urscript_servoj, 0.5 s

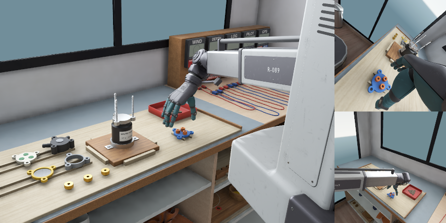R joints 0 78 198 34 -93 -113, 659 98 70, 0 0 -100, -35 94 0, 93, tips 15 -10 122, 22 103 119, 4 105 123, -12 104 120, -29 100 99. Torso joints 710. Base. Camera -399 533 572, 87 -31 -38, -32 -95 3
servoj([0.0001, 1.3638, 0.198, 0.5948, -1.6175, -1.9802])
rq_move(0)
set_thumb([0.015, -0.010, 0.122])
set_index([0.022, 0.103, 0.119])
set_middle([0.004, 0.105, 0.123])
set_ring([-0.012, 0.104, 0.120])
set_little([-0.029, 0.100, 0.099])
set_torso([0.710])
set_base([0.000, 0.000, 0.0000])

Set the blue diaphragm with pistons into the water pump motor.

servoj([-0.0007, 1.3213, 0.204, 0.5943, -1.5818, -2.0034])
rq_move(58)
set_thumb([0.015, 0.003, 0.123])
set_index([0.021, 0.091, 0.123])
set_middle([0.004, 0.091, 0.123])
set_ring([-0.012, 0.092, 0.119])
set_little([-0.028, 0.092, 0.103])
set_base([0.000, 0.000, -0.0002])
